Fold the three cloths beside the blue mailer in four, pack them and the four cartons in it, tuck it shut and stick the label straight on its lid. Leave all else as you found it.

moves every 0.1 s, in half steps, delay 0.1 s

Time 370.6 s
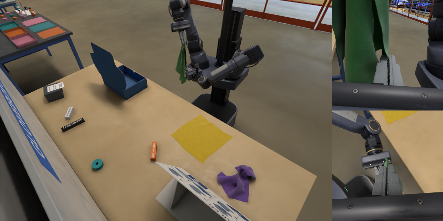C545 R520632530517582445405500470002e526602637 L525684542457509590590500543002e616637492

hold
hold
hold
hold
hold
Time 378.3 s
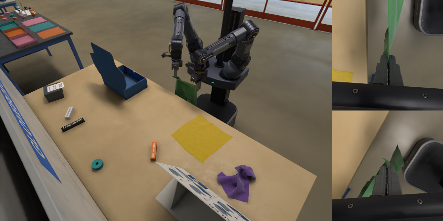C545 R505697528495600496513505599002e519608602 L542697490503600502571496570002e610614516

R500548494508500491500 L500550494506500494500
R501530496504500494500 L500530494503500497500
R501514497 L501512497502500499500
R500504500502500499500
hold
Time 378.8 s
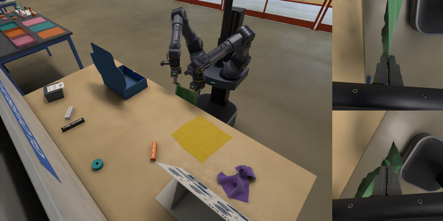C545 R505705526500600500513500599002e516611596 L542705489506600506571491570002e606617513

hold
hold
B502500500
B511499500
B523498500
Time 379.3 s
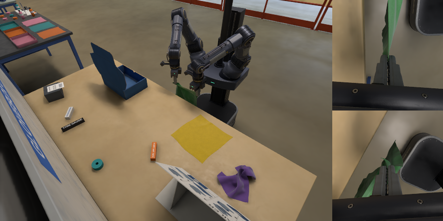C545 R505705526500600500513499599002e516612595 L541705489506600506571492570002e606617512

B536497500
B546496500
B554495500
B558495500
B561495500
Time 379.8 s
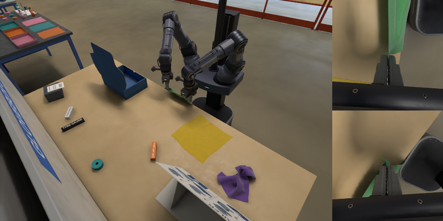C545 R485705507500600501513499599002e497612576 L522705469506600506571491570002e586618493

B561495500
B558495500
B553495501
B546496501
B535497500
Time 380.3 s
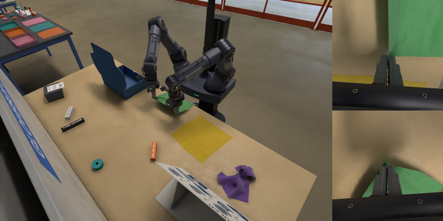C545 R464705485500600501513499599002e476611555 L501705447506600507571491570002e566617472

B523498500
B510499500
hold
hold
hold
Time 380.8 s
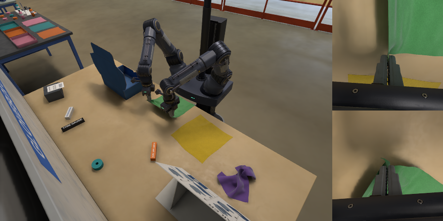C545 R461705481500600500513500599002e471611550 L497705444506600506571492570002e562617467

hold
hold
hold
hold
R497502499 L497502499501500497500
R496508495 L494508496505500496500
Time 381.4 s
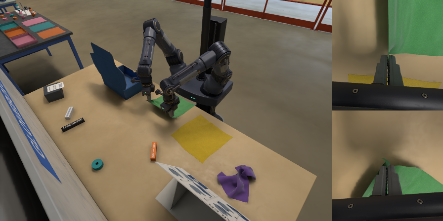C545 R460705481500600501513499599002e471612550 L497705443506600506571491570002e561617467

R491514492 L491514490508500493500
R488518489 L487518487510500491500
R486522488498500501500 L485520486511500488500
R487522487 L487520485511500488500
R487520485 L487518487509500489500
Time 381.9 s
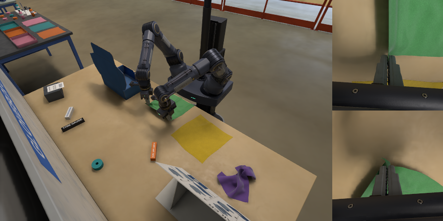C545 R457711478500600500513500599002e469615546 L493710440516597516570478568002e551627462

R484520484 L489518487511500488500
R485518486 L490516489511500488500
R486518488 L491514490511500488500
R489514491 L494508496508500491500
R494508494 L497506497504500494500
